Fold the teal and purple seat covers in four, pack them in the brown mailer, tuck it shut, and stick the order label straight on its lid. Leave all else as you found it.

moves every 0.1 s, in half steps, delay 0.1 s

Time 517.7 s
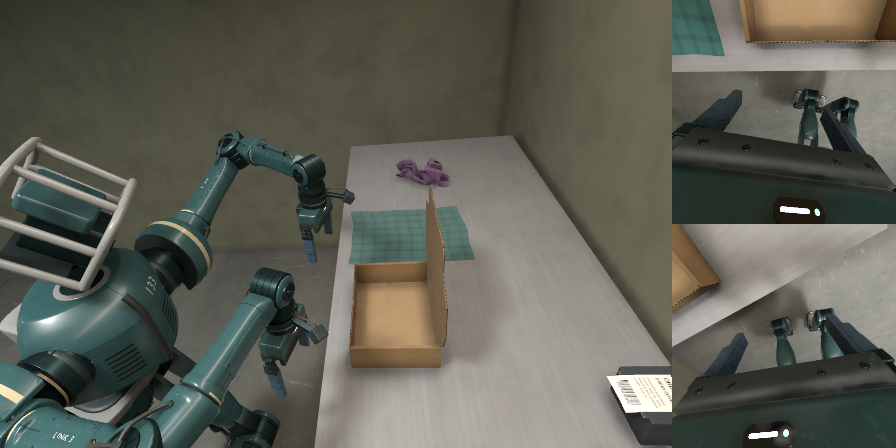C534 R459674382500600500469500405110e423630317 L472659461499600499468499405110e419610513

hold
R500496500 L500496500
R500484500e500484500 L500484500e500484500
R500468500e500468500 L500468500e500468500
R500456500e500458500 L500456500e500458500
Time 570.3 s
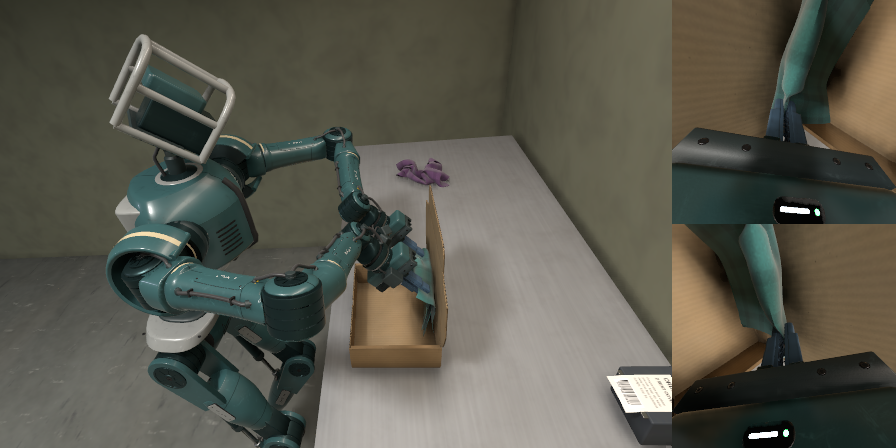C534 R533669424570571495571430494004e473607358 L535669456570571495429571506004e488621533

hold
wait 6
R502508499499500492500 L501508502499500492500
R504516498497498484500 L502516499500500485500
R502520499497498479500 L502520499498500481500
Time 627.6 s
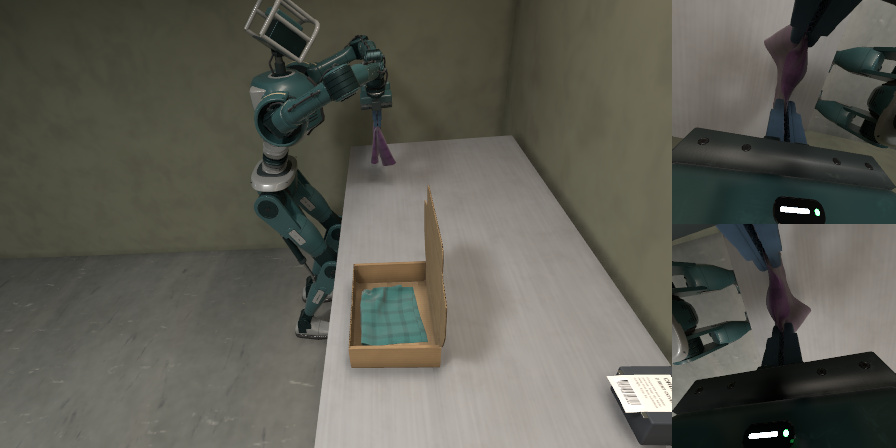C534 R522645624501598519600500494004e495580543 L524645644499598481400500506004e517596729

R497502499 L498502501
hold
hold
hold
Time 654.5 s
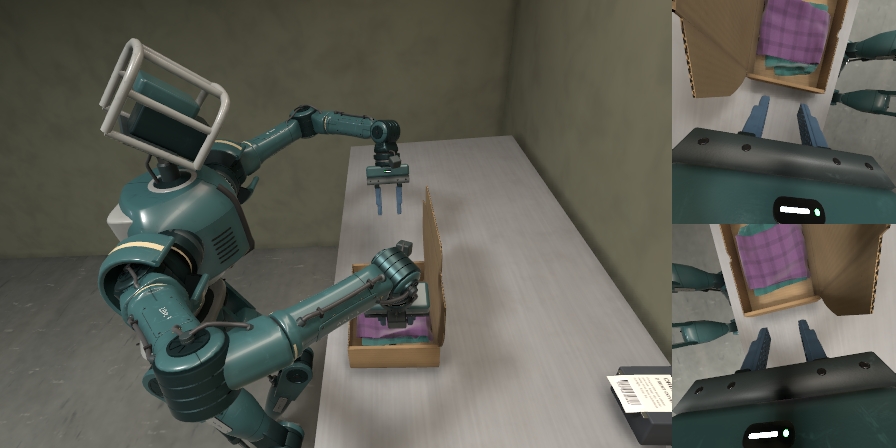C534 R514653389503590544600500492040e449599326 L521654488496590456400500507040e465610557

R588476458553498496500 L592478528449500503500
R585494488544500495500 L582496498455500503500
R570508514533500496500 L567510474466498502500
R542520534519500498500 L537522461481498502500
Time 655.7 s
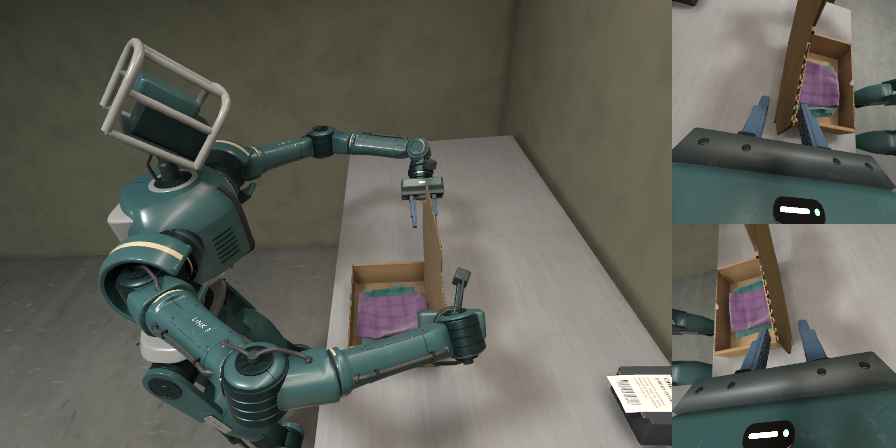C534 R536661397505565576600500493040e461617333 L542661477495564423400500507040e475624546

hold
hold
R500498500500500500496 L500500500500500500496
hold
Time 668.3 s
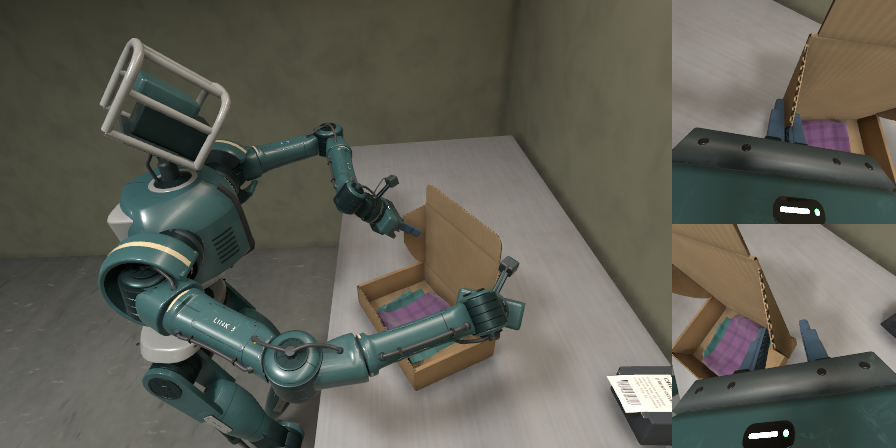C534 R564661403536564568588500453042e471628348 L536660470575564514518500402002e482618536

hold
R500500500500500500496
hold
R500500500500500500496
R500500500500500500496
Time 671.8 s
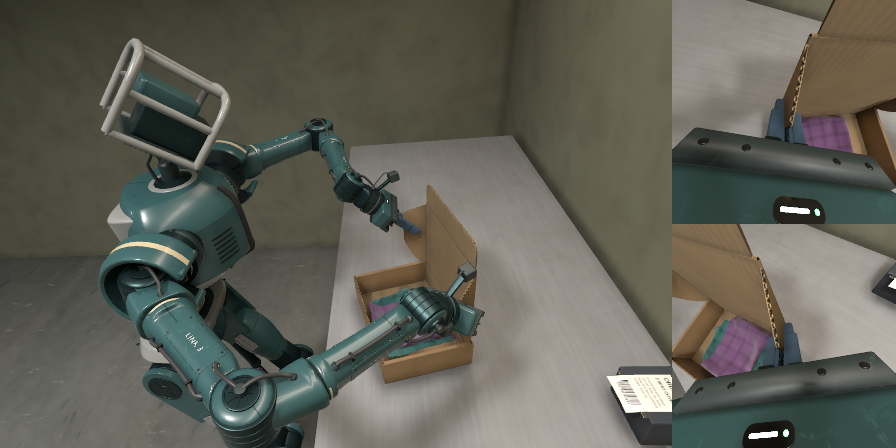C534 R547661399554564555572500430002e454623327 L536660471576564489486500401002e473618549

R460498499500518500500 L502500505500520500500
R462498500500518500500 L502502505500520500500
R463500501501518502500 L501502506500520500500
R463500501501518502500 L502502505501518502500
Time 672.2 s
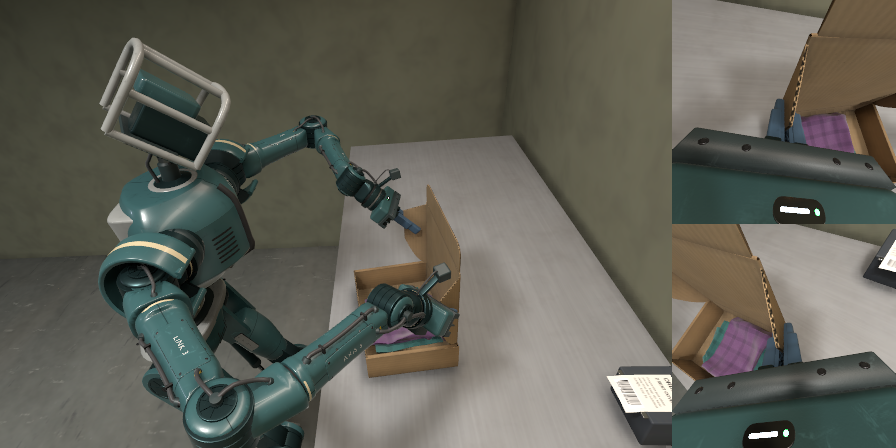C534 R539660399561564547562499421002e449621323 L537660472573564477470499404002e468617555

R466500502500516500500 L502500505503516501500
R472498502500514500500 L502500504502514499500
R485498500 L502500504502508499500
R494500501
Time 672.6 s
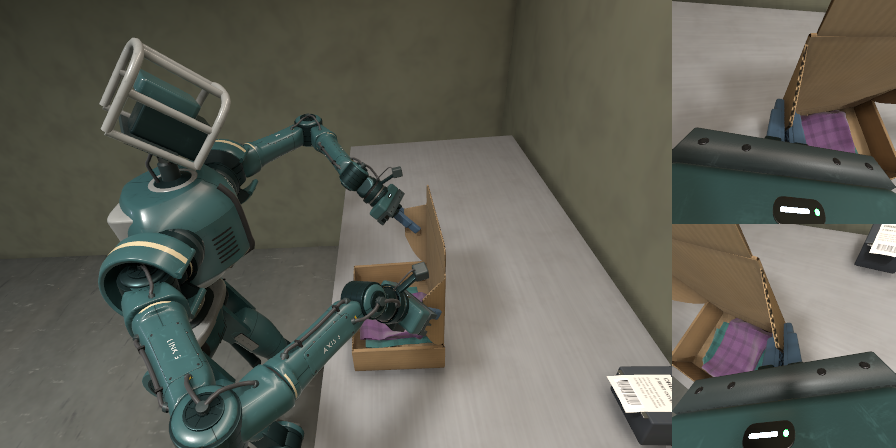C534 R533660400565564540553499415002e447622321 L537660473570564469460499409002e466617557

hold
hold
R500500500500502500531
hold
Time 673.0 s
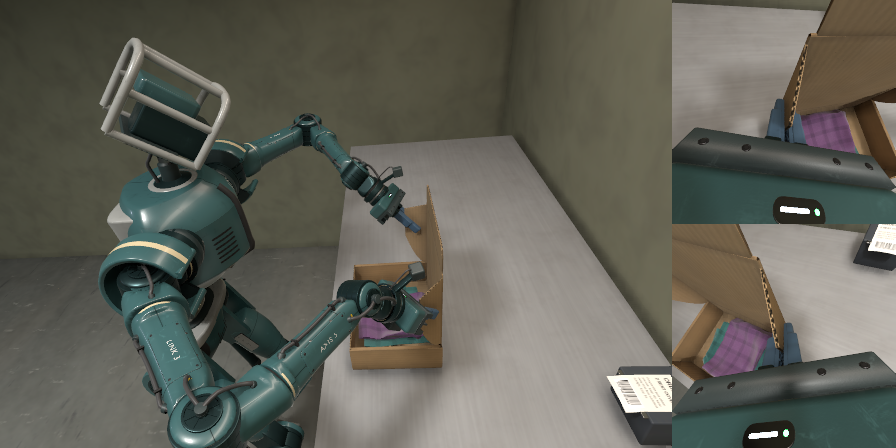C534 R532660400565564540552500415002e447622321 L537660473570564468458499409002e466617557

hold
hold
hold
R500500500
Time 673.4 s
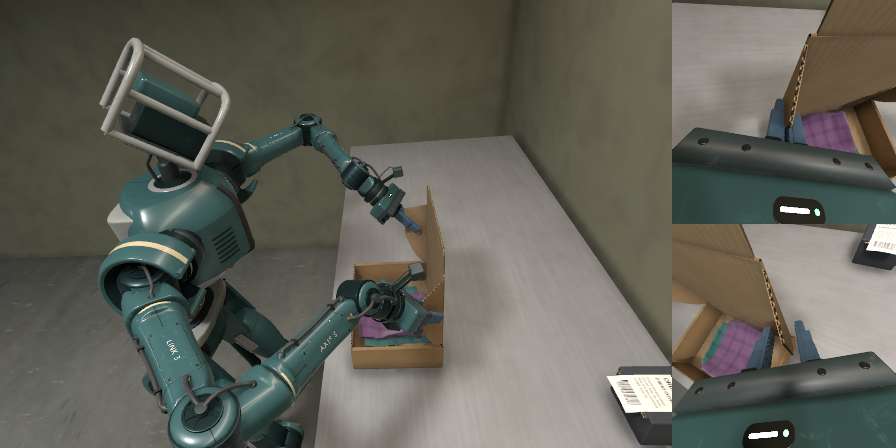C534 R532660400566564539552500414033e447622321 L537660473570564469459500409002e466617557

R499498498500498500500
R489488485500492500500
R476476471501486502500
R467464460503480501500
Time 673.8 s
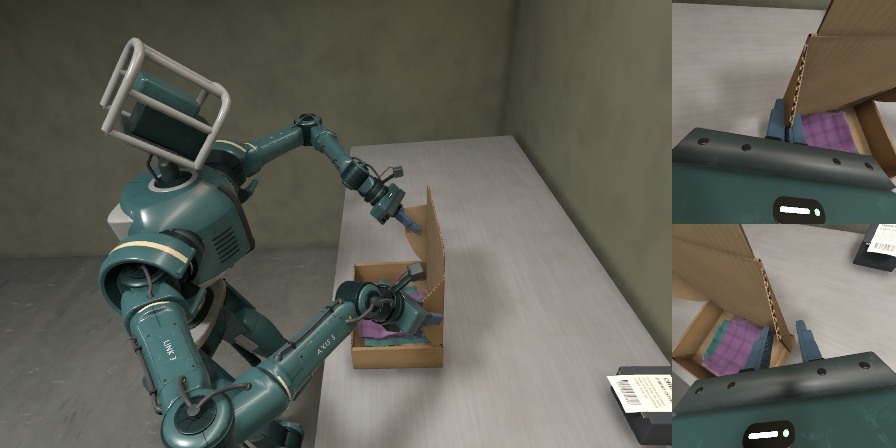C534 R530659398564565542555500417033e445621320 L537660473570564468459500409002e466617557

R466456454502474499500
R479464459507466497500
R498476470516458493500
R518494481523454487500
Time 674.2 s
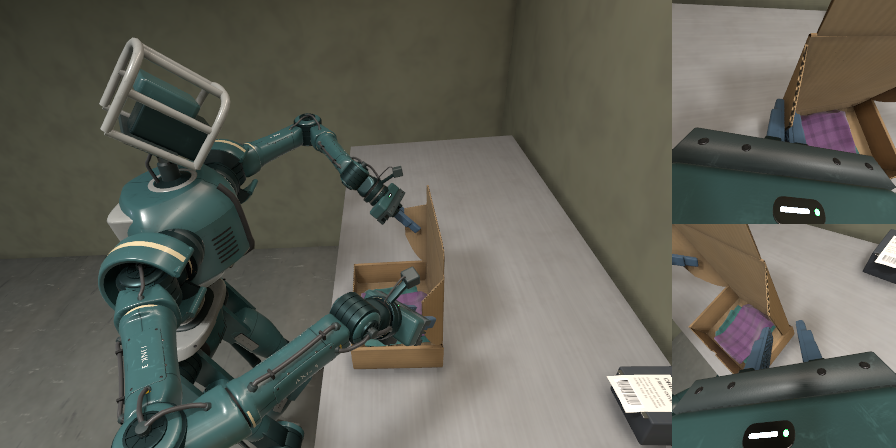C534 R525651389554561558572502431033e434619314 L537660473570564469459500409002e466617557

R530502489526454486500
R532504494526456486500 L500500500
R531504497528456485500e558542535
R531504495528454485500e571544549
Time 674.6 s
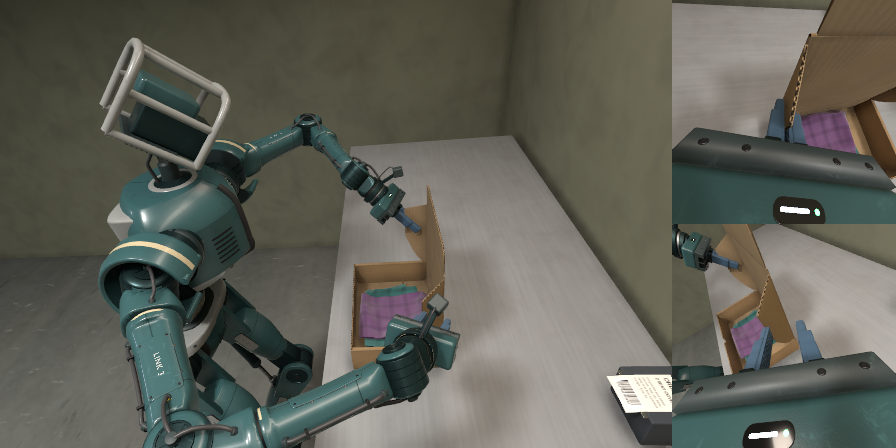C534 R531651386534543584591505460033e438627317 L537660473570564469459500409002e466617557

R530502493526458486500e577552564
R523504507524466489500e570548567
R517506519516476493500e555530558
R508502514506486495500
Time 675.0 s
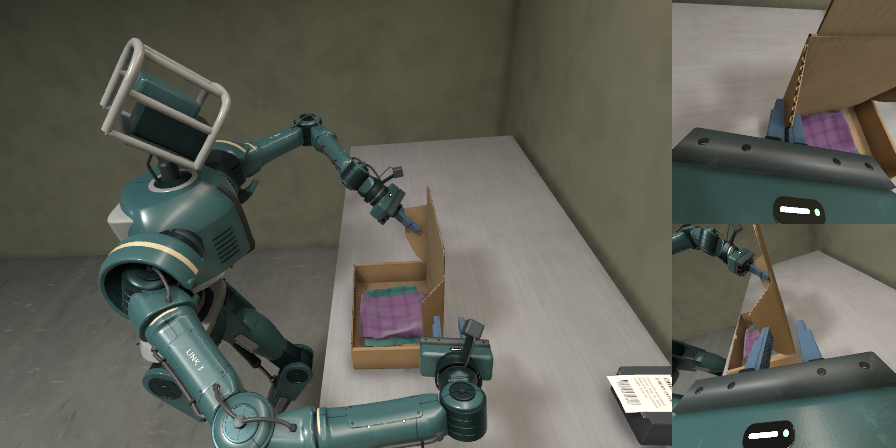C534 R537651387511522597599502489033e454637330 L537661473570564469459500409002e466617557

R502500505
R500500500500500500500
hold
R502500504
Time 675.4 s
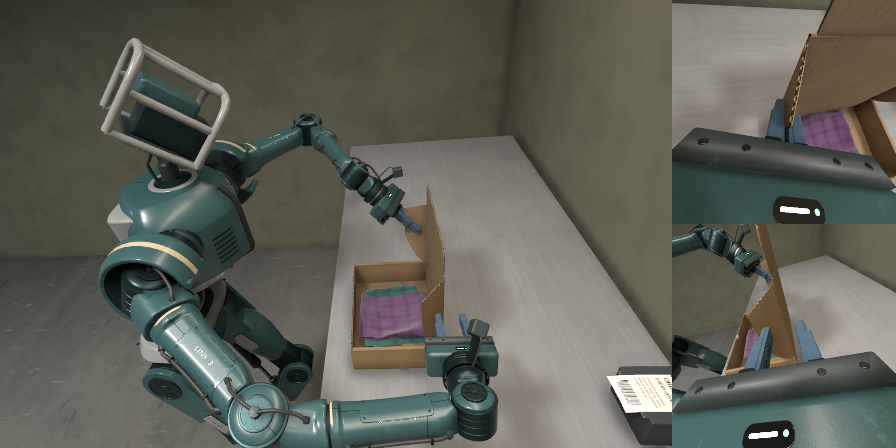C534 R537651388507521598600500493033e458639334 L537660473570564469459500409002e466617557

R502500523
R502500543e502518510
R496500550
R489500549
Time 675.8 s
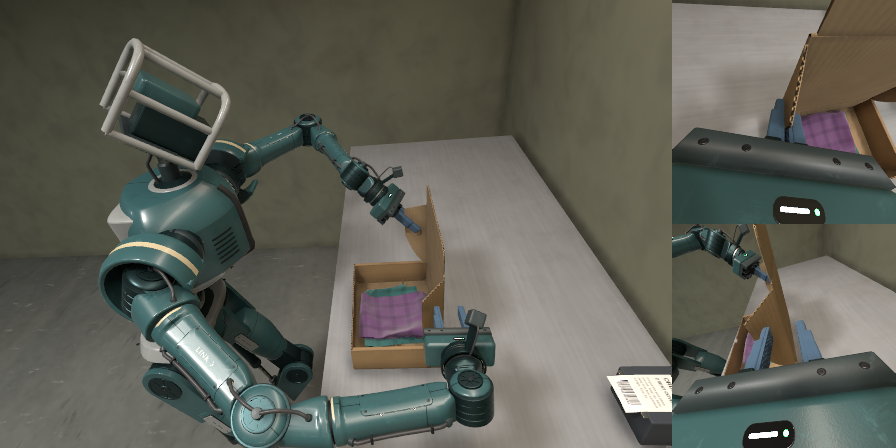C534 R538651394507521598600500493033e459640335 L537661473570564469459500409002e466617557

R488500547
R494500549
R497500552
R500500553
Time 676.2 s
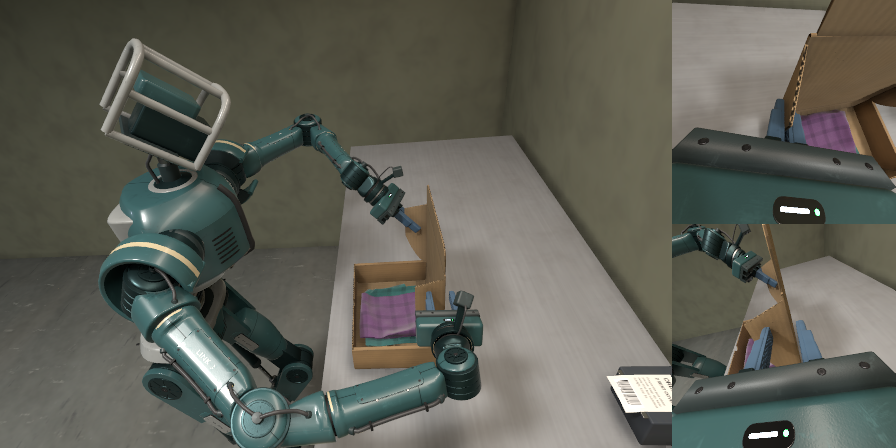C534 R536651404507521598600500493033e458643336 L537661473570564469460500409002e466617557

R501502550
R501502541
R501500522
R501500508
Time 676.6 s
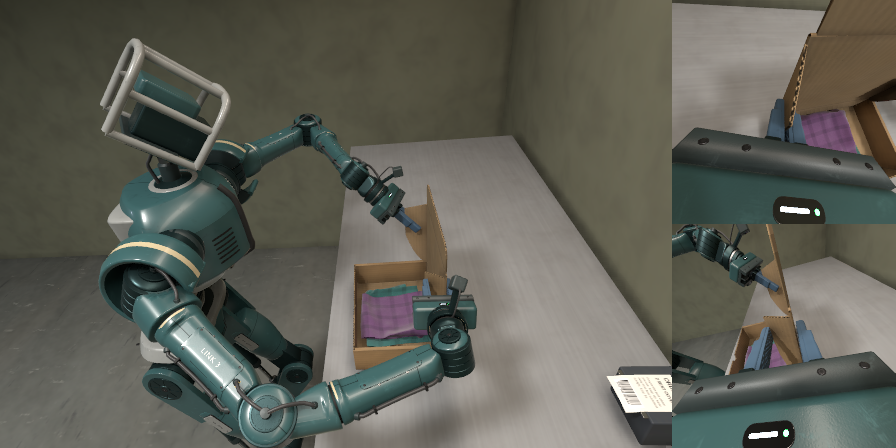C534 R536651413507521598600500493034e460645338 L537660473570564469460500409002e466617557

R501500502
hold
R500500500500500500490
R507500501500498500490
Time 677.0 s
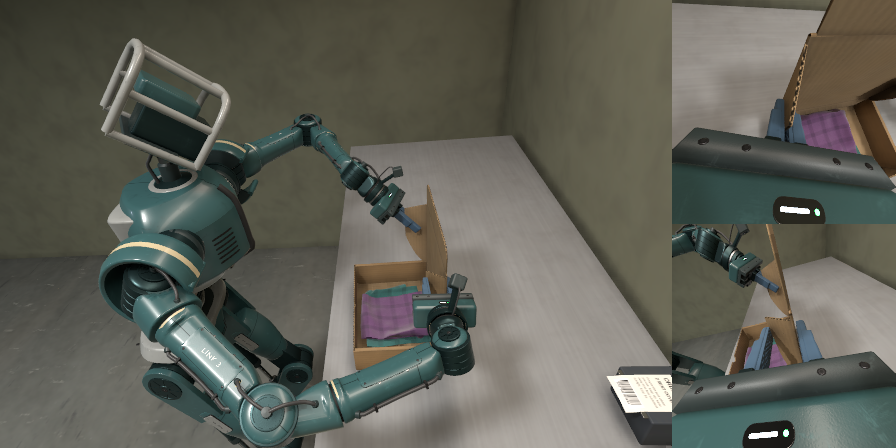C534 R536651414507521598600500493034e460645339 L537660473570564469459500409002e466617557

R512500503500496500490
R512500503500496500490
R509500500500498500490
R506500499500500500492
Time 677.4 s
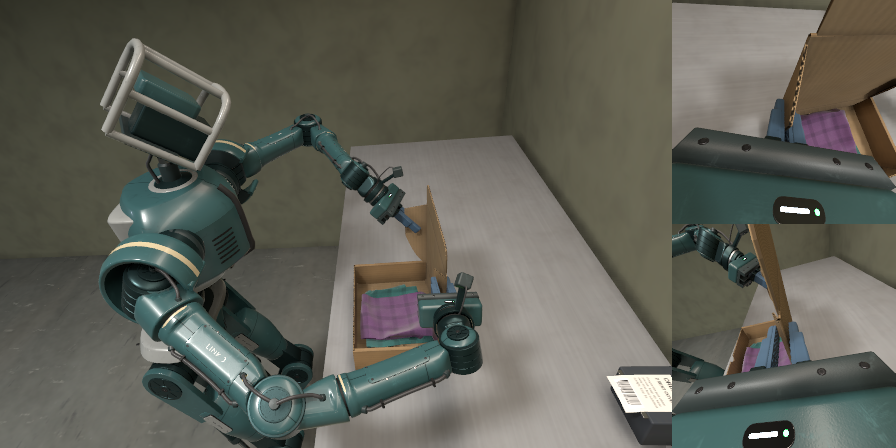C534 R538651414504521598600500496014e462644342 L537660473570564469459500409002e466617557

R504500500500502500493
R504500500500502500495
hold
hold
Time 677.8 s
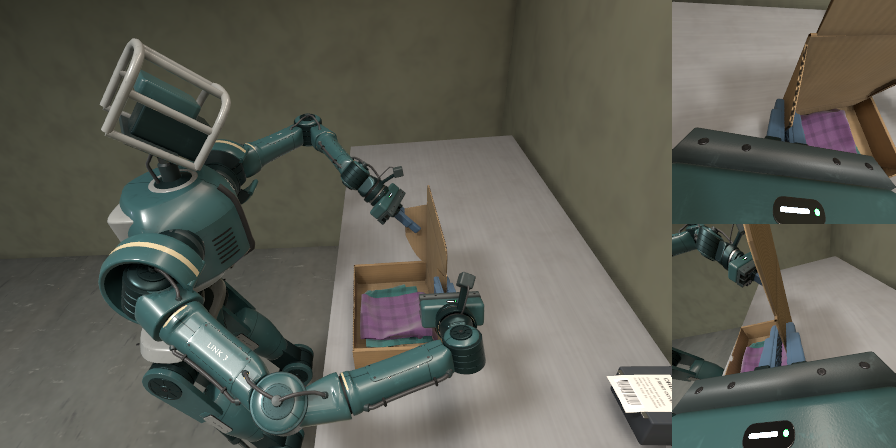C534 R539651414503521598600500497008e463644343 L537661473570564469459500409002e466617557

R502500499
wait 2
L500500500500500500532
hold
L498500501499500498500
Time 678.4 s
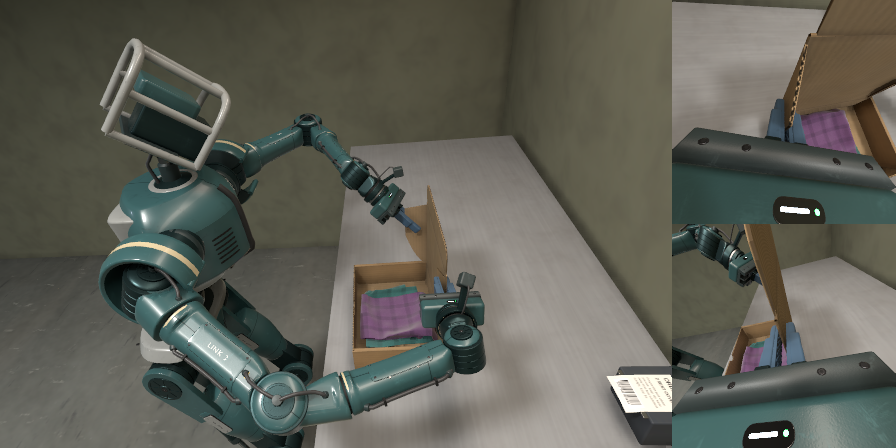C534 R539651414503521598600500497008e463644343 L537661473570565469459500409003e466617557

L498500501
hold
hold
L496496506500508500500
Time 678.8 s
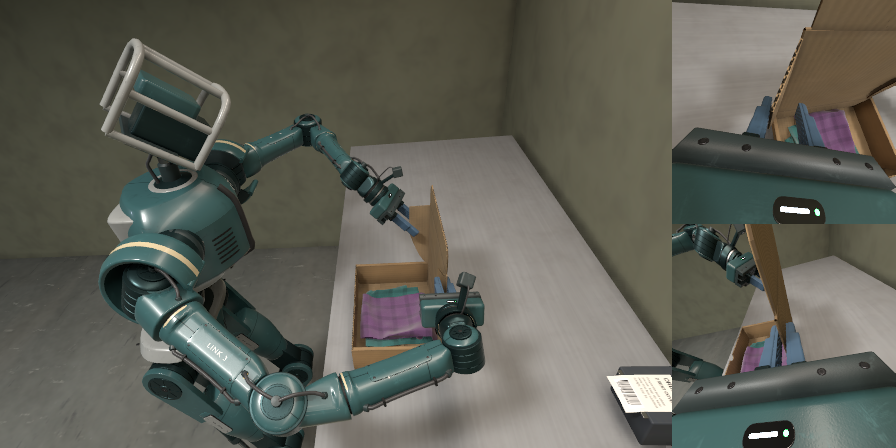C534 R539652414504521598600500495008e463644342 L537660473570564468459500409034e466617557

L490490516501522502500
L484480527501536502500e453476537
Re498494496 L480472538500542500500
L480468542500544500500
